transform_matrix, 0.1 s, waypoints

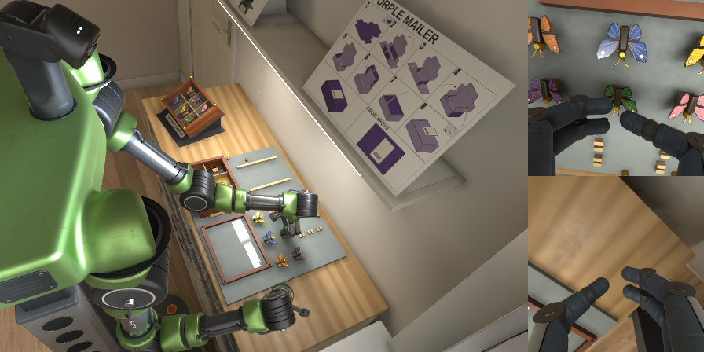R 413 -257 909, 1 0 -100, -70 -71 -1, 14, tips 0 -16 146, 12 15 147, -12 15 147. L 609 26 865, 1 -5 -100, 0 100 -5, 8, tips 0 12 126, 12 -12 129, -12 -13 129. Base. Camera 108 -543 1982, 36 56 -75, 90 -42 11
right matrix: 0.713 -0.701 0.006 0.413 -0.701 -0.713 0.003 -0.257 0.002 -0.007 -1.000 0.909; gripper: 0.014; thumb: 0.000 -0.016 0.146; index: 0.012 0.015 0.147; middle: -0.012 0.015 0.147
left matrix: -1.000 -0.002 0.005 0.609 -0.002 0.999 -0.047 0.026 -0.005 -0.047 -0.999 0.865; gripper: 0.008; thumb: 0.000 0.012 0.126; index: 0.012 -0.012 0.129; middle: -0.012 -0.013 0.129
base: 0.000 0.000 0.000

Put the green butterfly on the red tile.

right matrix: 0.713 -0.701 0.008 0.413 -0.701 -0.714 0.000 -0.257 0.006 -0.006 -1.000 0.909; index: 0.012 0.014 0.147; middle: -0.012 0.014 0.147
left matrix: -1.000 -0.001 0.009 0.609 -0.001 0.999 -0.049 0.026 -0.009 -0.049 -0.999 0.865; gripper: 0.012; thumb: 0.000 0.015 0.129; index: 0.012 -0.015 0.130; middle: -0.012 -0.015 0.130
